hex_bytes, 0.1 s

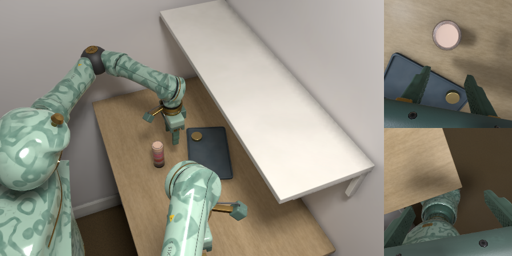R 5 710 329, 0 100 0, 24 0 -97, 110. L -60 918 812, -2 100 1, -39 -1 92, 55. Base. Camera 1033, 1 74 68, 100 -1 0

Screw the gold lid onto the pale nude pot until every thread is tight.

80080080080080080000073E80788780380054E80B800800800
